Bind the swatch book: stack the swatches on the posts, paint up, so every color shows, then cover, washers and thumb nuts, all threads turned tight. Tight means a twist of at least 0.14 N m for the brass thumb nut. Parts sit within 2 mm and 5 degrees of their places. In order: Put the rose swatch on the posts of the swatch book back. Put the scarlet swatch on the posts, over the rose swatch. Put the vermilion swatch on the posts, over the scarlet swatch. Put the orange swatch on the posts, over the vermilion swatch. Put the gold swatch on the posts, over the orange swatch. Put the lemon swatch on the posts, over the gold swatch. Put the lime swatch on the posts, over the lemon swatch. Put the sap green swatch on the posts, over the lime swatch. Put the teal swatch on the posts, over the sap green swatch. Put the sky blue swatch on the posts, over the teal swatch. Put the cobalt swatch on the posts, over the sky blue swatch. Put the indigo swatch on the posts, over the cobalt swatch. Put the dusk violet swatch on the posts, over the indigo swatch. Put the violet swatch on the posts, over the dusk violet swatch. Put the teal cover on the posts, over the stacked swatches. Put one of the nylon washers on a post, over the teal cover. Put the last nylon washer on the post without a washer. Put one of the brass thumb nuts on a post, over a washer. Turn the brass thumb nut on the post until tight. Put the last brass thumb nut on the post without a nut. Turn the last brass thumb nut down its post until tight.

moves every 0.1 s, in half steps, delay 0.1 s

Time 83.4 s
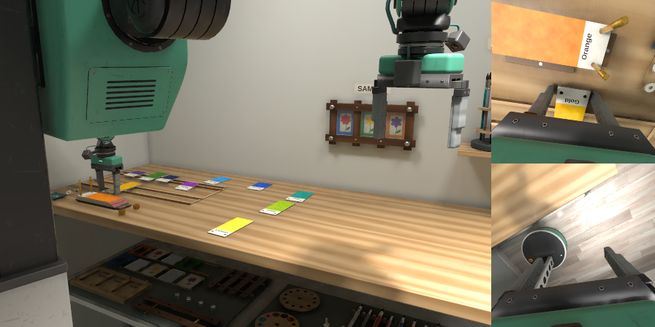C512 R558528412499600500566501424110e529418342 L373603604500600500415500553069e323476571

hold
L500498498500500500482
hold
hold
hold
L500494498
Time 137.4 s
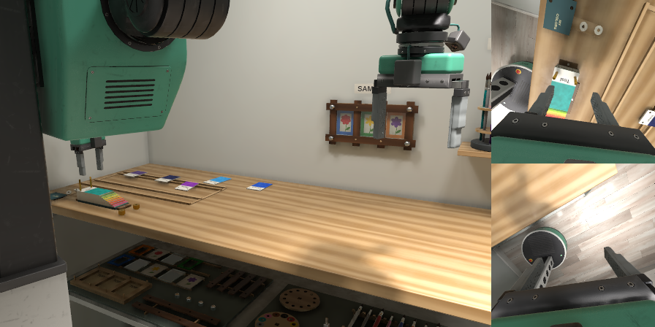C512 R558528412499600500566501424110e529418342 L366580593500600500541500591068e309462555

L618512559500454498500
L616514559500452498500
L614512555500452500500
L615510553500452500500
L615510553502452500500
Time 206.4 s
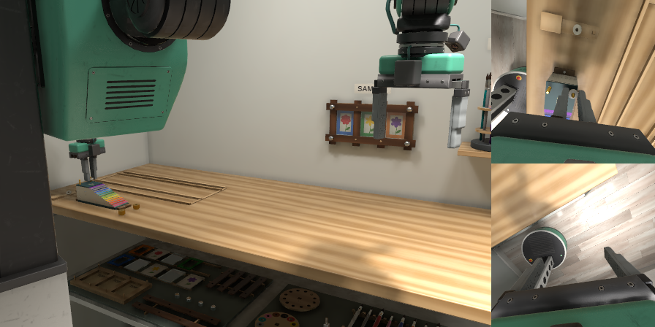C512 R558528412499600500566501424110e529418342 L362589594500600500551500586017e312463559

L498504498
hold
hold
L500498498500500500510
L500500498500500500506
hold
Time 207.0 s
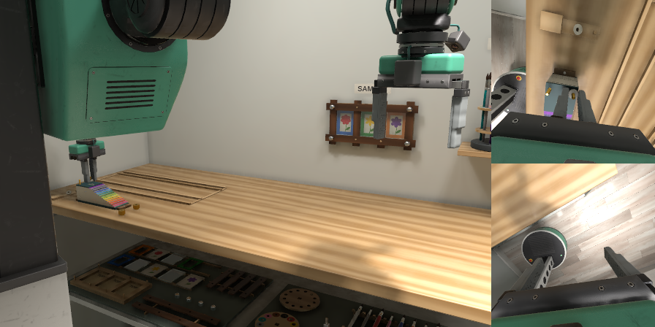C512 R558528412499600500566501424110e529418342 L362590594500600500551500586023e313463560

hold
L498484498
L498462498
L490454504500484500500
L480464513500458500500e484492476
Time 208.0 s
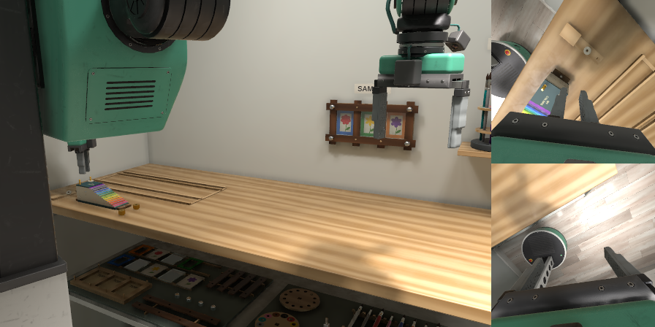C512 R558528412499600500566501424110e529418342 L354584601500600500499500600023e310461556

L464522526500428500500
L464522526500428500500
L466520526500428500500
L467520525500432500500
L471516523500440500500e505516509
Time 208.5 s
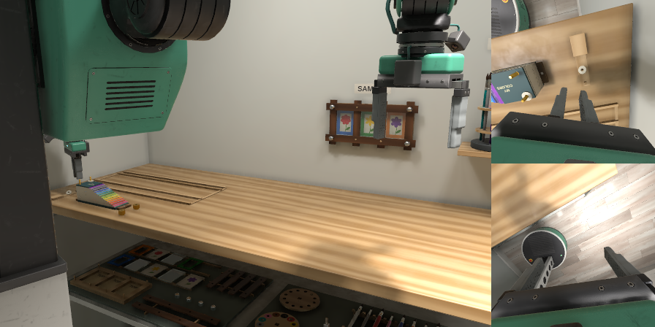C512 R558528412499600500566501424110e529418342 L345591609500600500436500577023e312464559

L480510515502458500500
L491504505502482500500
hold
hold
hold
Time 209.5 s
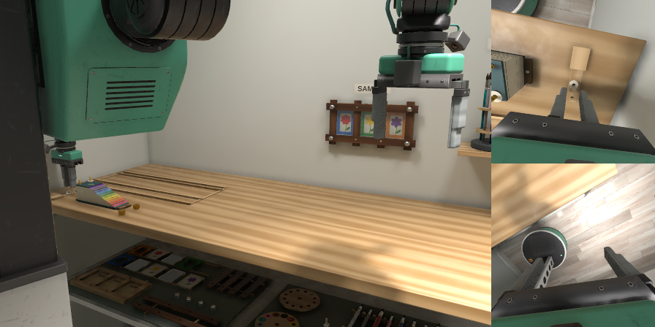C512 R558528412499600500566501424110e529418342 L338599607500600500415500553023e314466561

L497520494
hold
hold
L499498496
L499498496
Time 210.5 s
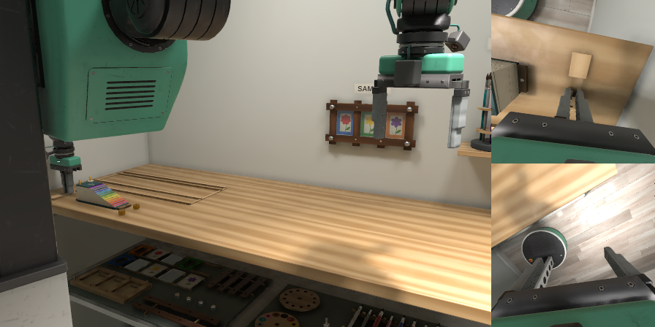C512 R558528412499600500566501424110e529418342 L337603606500600500415500553010e315468563

L503478495
L511456490
L526430482
L538414472500504500500
L543420465500526500500e470464452
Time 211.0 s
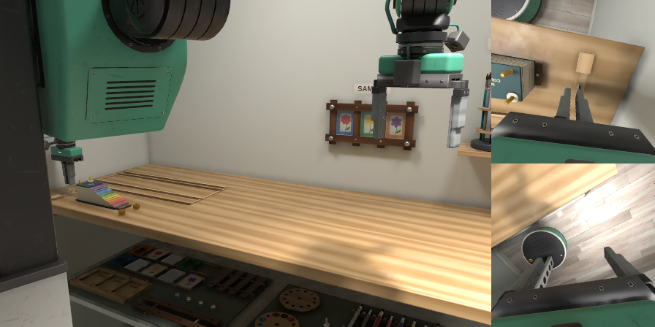C512 R558528412499600500566501424110e529418342 L341592603500600500415499553010e312463559

L543438463500550500500
L535464466500566500500
L526486470498574500500
L522496472498578500500
L518498473500578500500
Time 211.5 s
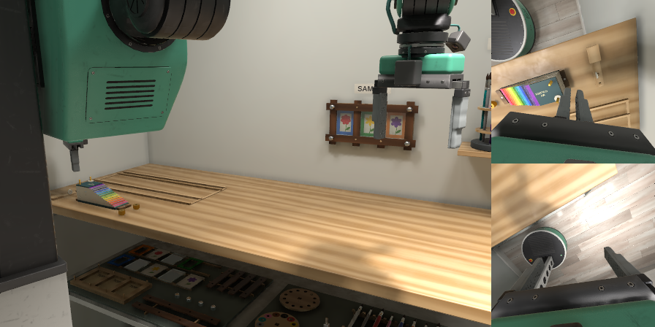C512 R558528412499600500566501424110e529418342 L350581595500600500455500589010e307456551

L518498473500578500500
L518498471500578500500e497500496
L520500471500578500500
L520500473500574500500
L520508475500560502500
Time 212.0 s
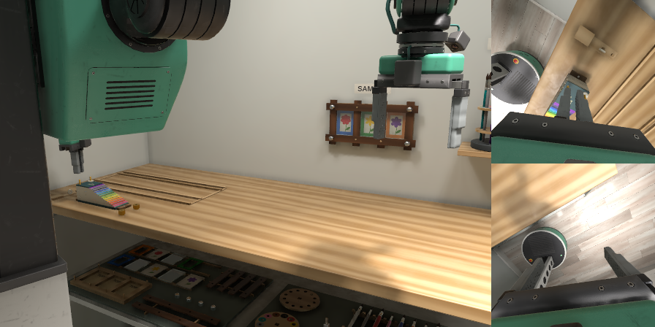C512 R558528412499600500566501424110e529418342 L356581587500600500527500596010e308455551

L519516477500542500500
L512512484500522500500
hold
hold
hold
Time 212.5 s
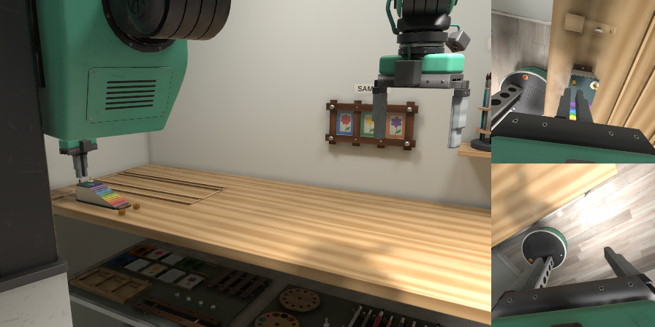C512 R558528412499600500566501424110e529418342 L359583584500600500552500586010e309456553

hold
L480498515
L460498532502500500504
L448506544505500507500
L443518553508500515509
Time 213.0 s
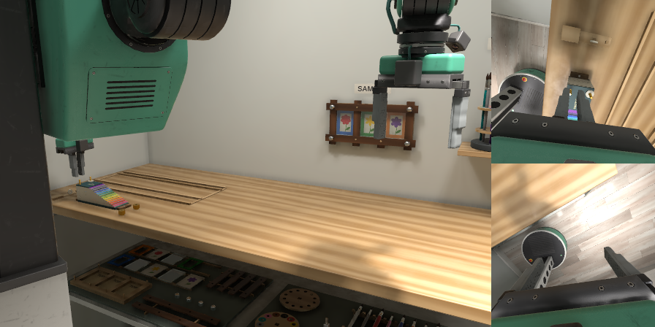C512 R558528412499600500566501424110e529418342 L353583588499600501551500586014e309455553

L448534557514502526500e515534530
L456546555519502533506
L467542548521502531500
L473532535516500526500
L484516517510500515500
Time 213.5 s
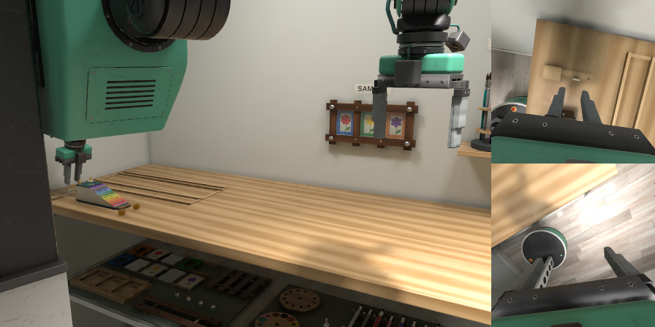C512 R558528412499600500566501424110e529418342 L342593603475596515553500585029e314463561

hold
L500498498
hold
L500500500
L494514501500498500500
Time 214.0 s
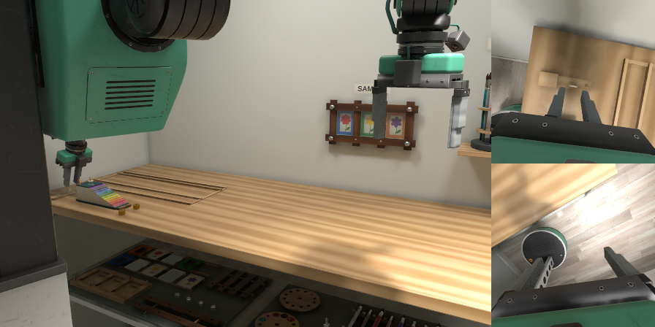C512 R558528412499600500566501424110e529418342 L340595605471594518553500585029e316466563

L490530504
L488530504500498500500
L490522502500498500500
L492516501
L496514501
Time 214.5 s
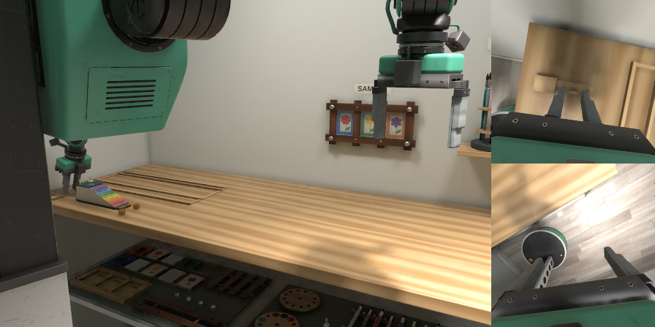C512 R558528412499600500566501424110e529418342 L338602606471594518551500586029e318469566

hold
hold
hold
L498498498500500500485
hold
L500498498
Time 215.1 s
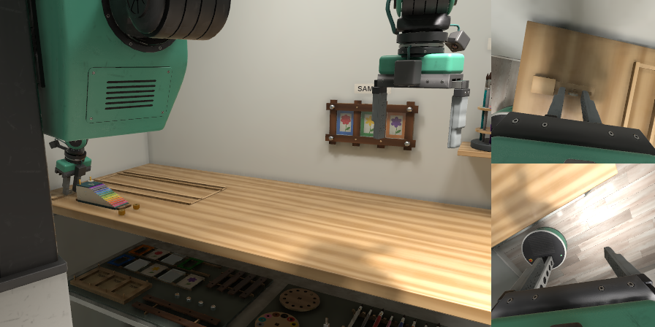C512 R558528412499600500566501424110e529418342 L338603606471594518551500586028e319470567

hold
L502496498
L503490495500500498500
L509488491495500491500
L516490487489500481500
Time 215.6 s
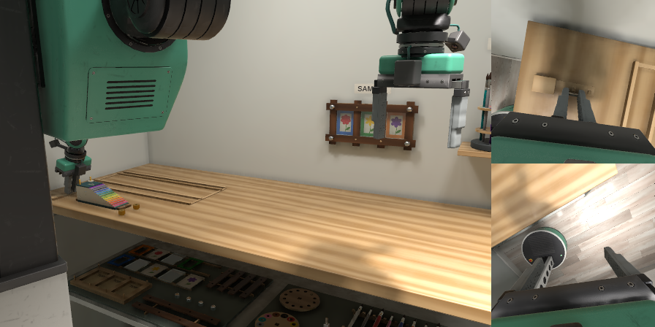C512 R558528412499600500566501424110e529418342 L338602606472595517551500586017e319470567

L524494482486500474500
L529496479483500470500
L531498481483500470500
L531502481483500470500
L524504484484500472500
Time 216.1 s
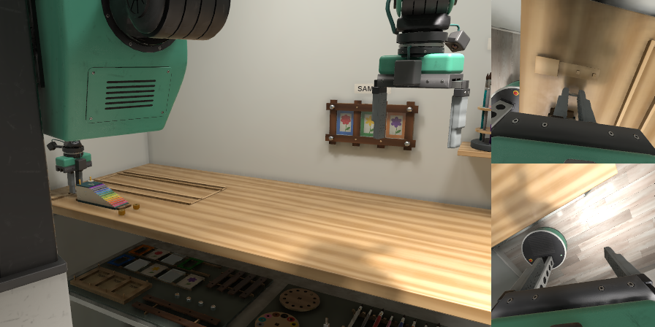C512 R558528412499600500566501424110e529418342 L346601601496600502551500586017e317466564

L517506489486500474500
L507506493489500479500
L502506498494500487500
L498504500
L496502501
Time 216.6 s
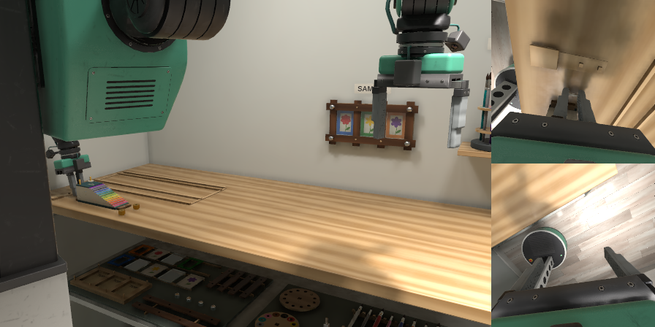C512 R558528412499600500566501424110e529418342 L349604600514599491551500586017e317468565

L494502501
L492502501
L492502501500500500507
hold
hold
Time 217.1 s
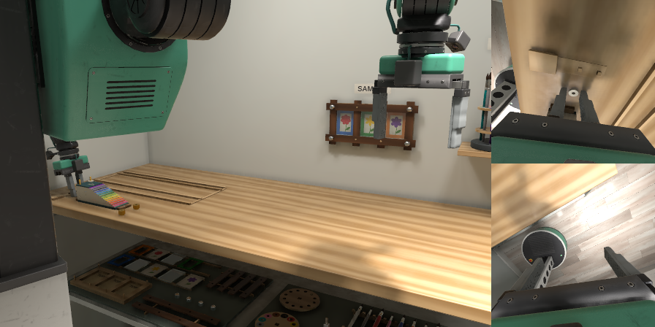C512 R558528412499600500566501424110e529418342 L347604600515599491551500586024e317469565

hold
hold
hold
L499500496508500515500
L502502498514500526500
L504502499513500520500
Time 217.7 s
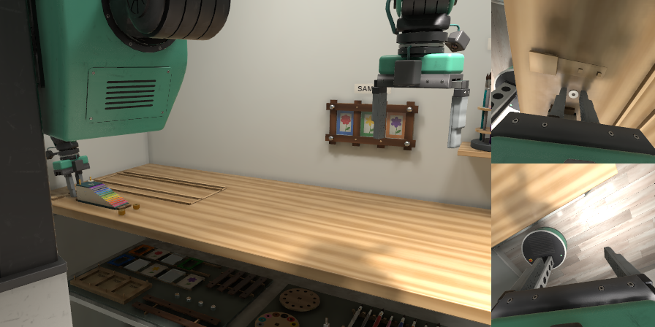C512 R558528412499600500566501424110e529418342 L347605600510599493551500586024e317469565

L502502500508500511500
hold
hold
hold
L500502498500500500486
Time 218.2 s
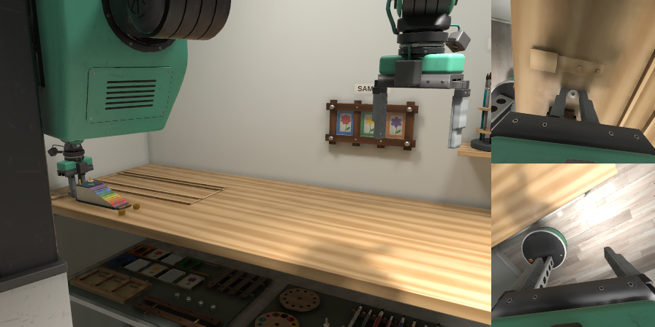C512 R558528412499600500566501424110e529418342 L348605600500600500551500586024e318469566

hold
hold
hold
L502490500502500500493
L507470495
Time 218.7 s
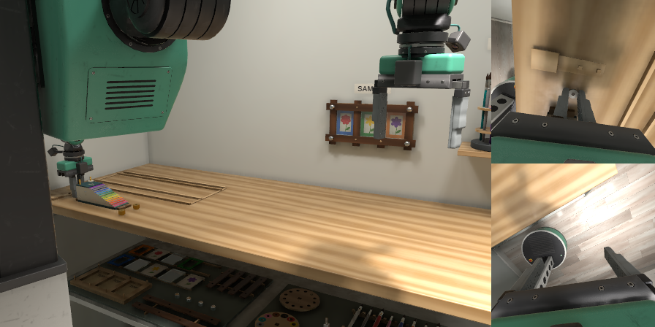C512 R558528412499600500566501424110e529418342 L347605600499600500551501586016e318469566

L516440487e477468471
L531414477e469458458
L538406460e468452452
L539414439498500498500
L532444434
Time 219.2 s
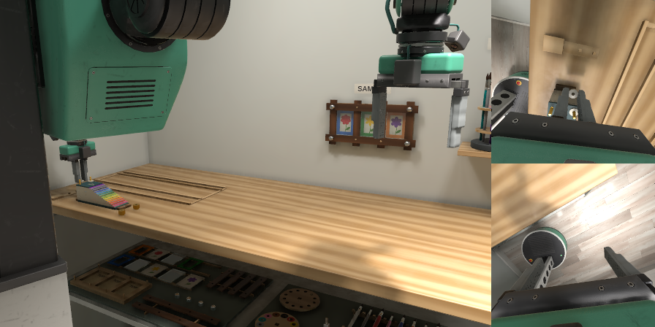C512 R558528412499600500566501424110e529418342 L354588596499600501551499586016e312459558

L521486442
L510510460
L503510481
hold
hold
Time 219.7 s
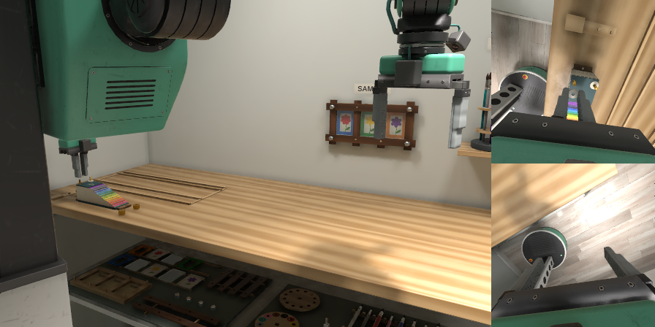C512 R558528412499600500566501424110e529418342 L359583584500600500551500586016e310454554

hold
L498500500
L494500501
L492502503500502500500
L490502504
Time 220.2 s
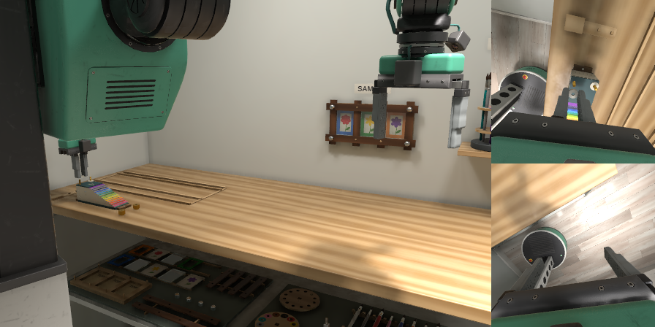C512 R558528412499600500566501424110e529418342 L358583584500600500551500586016e310455554

L490502502
L490502502
L492504503
L496506501
L500508498
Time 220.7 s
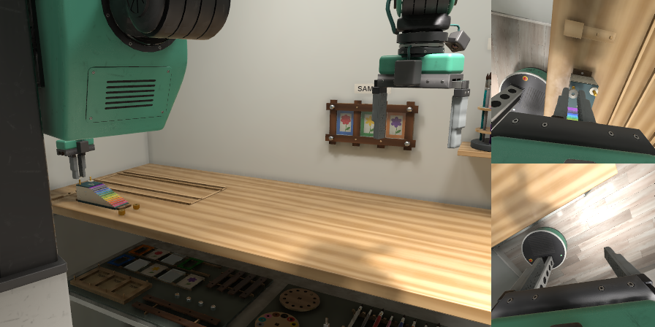C512 R558528412499600500566501424110e529418342 L356584585500600500552500586016e310455554

L500510498
L500510498
L500508498
L500508498
L498508498
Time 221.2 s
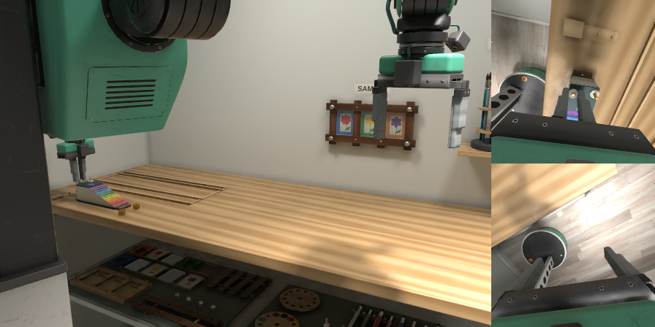C512 R558528412499600500566501424110e529418342 L356587585500600500552500586016e311456556

L498508498
L500508498
L500506498
hold
hold
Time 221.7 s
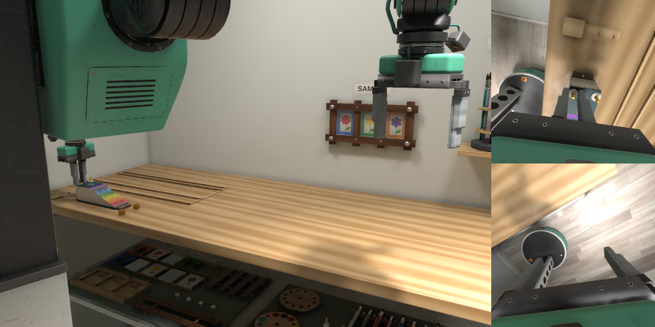C512 R558528412499600500566501424110e529418342 L356590585500600500552500586016e312458557

hold
L500498498500500500510
L500498498500500500508
hold
hold
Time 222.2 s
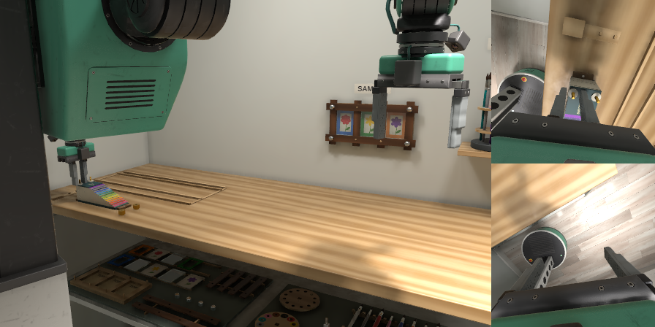C512 R558528412499600500566501424110e529418342 L356590585500600500552500586024e312458557

L500486498
L502460498502498500500
L522452497502480500500e486486476
L558466493500454500500e493512495
L586490493500434498503
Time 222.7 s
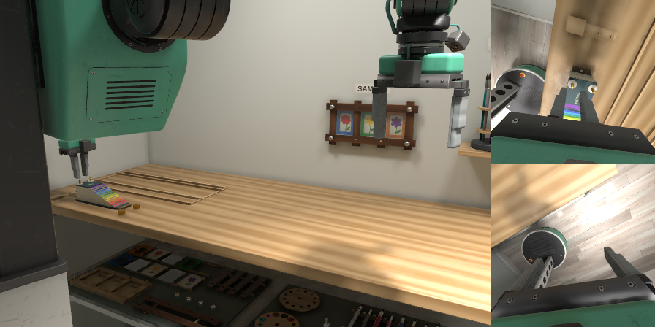C512 R558528412499600500566501424110e529418342 L360583585500600501542500591024e310455554

L596510493500424498500
L600522493498422498504
L600522493498422500500
L599522487500420500500
L599522483500420498500
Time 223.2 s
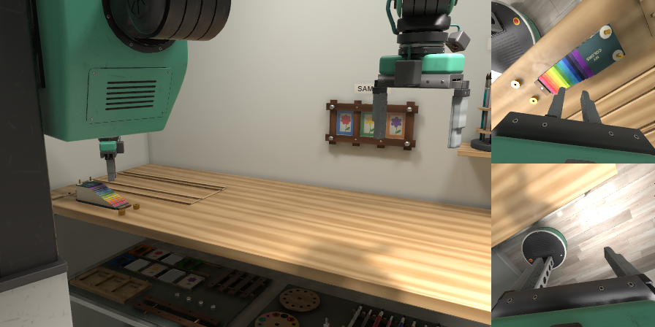C512 R558528412499600500566501424110e529418342 L386586583499600500473500596029e317468565

L596522477500422498504
L592520468500422498500
L573518460500434498500
L544512457500456500500
L521504464500476500500
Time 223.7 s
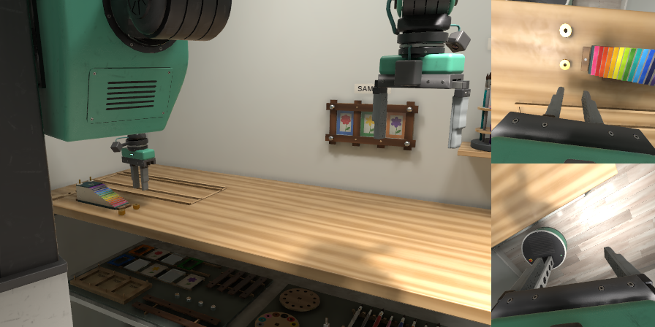C512 R559528412499600500566501424110e529418342 L409592574500600500419500559033e332484577

L505500481
hold
hold
hold
hold
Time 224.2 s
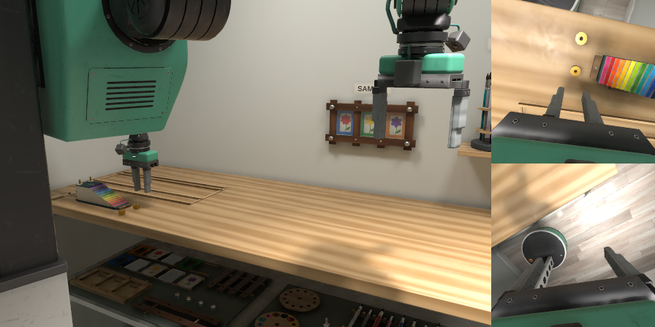C512 R558528412499600500566501424110e529418342 L411593571500600500415500553033e334486578

L489512481
L480528465
L478544463
L484552472e518518509
L492542487
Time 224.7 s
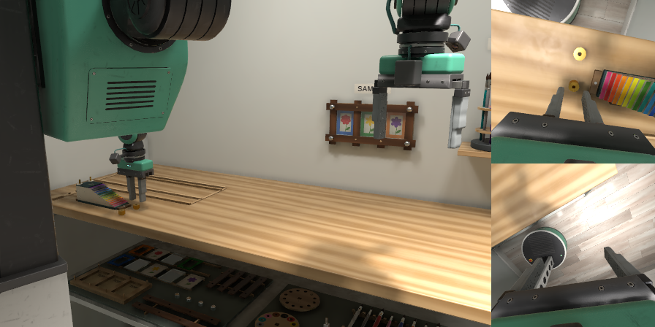C512 R558528412499600500566501424110e529418342 L407600565500600500415500553033e334488578

L497526496
L498512498
hold
hold
hold
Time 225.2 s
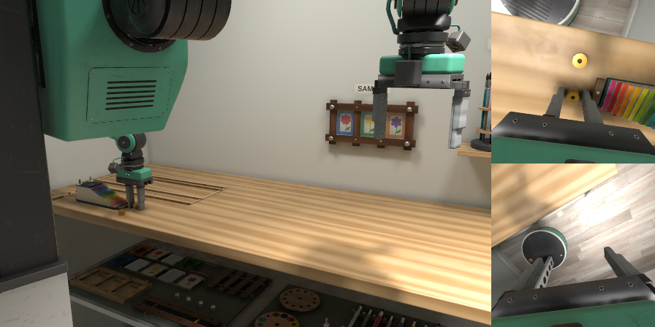C512 R558528412499600500566501424110e529418342 L407605564500600500415500553033e337491579

L498502498500498500479
hold
hold
L500502498
L500498498
L500480498
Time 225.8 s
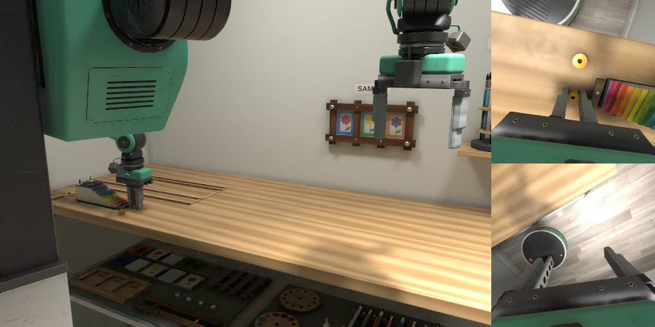C512 R558528412499600500566501424110e529418342 L407605564500600500415500552020e337491579

L500452498
L498420498
L494400501
L471404519
L441422539
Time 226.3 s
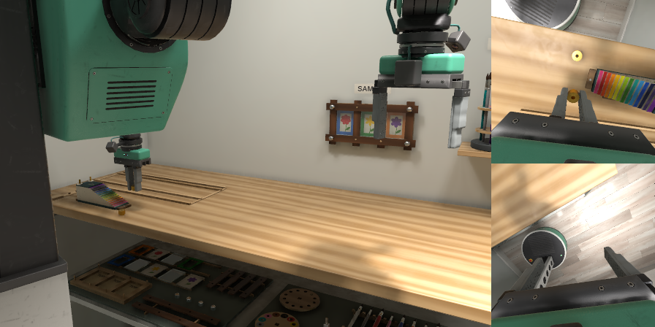C512 R558528412499600500566501424110e529418342 L406587565500600500415500553020e330483576

L415456556
L401484568
L396498573
L398500572e465460457
L398498570e472472460
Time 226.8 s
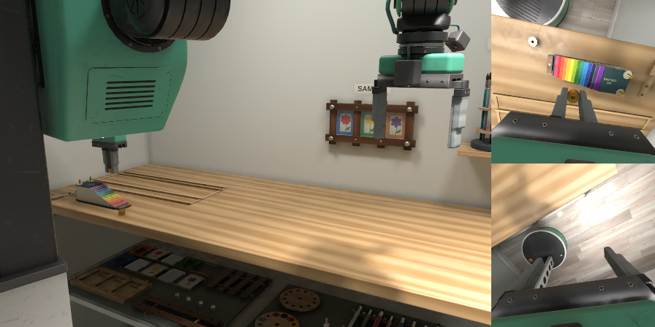C512 R558528412499600500566501424110e529418342 L382579582500600499415500553020e315465562

L405500565
L426508548
L452514532
L478510514
L494502503
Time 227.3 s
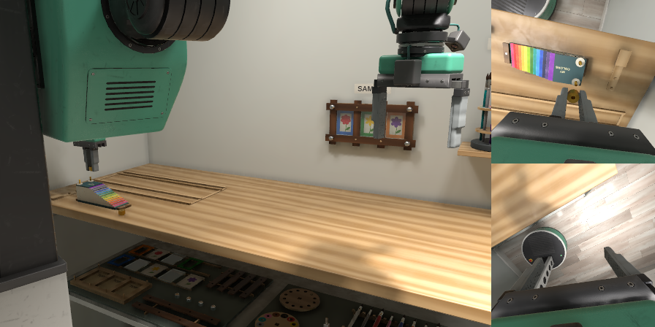C512 R558528412499600500566501424110e529418342 L363581596500600499415500552020e311461556

L500498498
hold
hold
L497502494
L497504492
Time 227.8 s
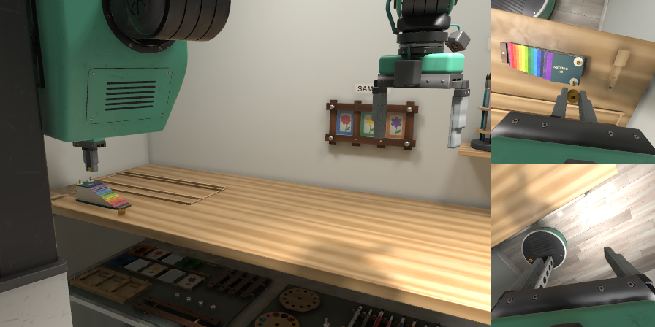C512 R558528412499600500566501424110e529418342 L363582596500600500415500552020e311461557

L497504492
L497506492
L495508491
L495508493
L497508494
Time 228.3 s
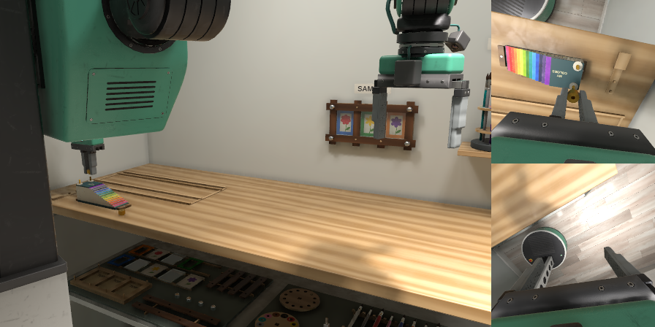C512 R558528412499600500566501424110e529418342 L362584595500600500415500552020e311461557

L499508496
L500506498
L500506498
L498506498
L498508498
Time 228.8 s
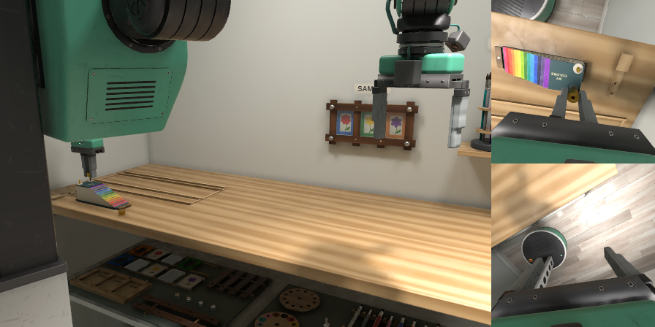C512 R558528412499600500566501424110e529418342 L362586594500600500415500552020e312462558

L500508498
L500508498
hold
hold
hold
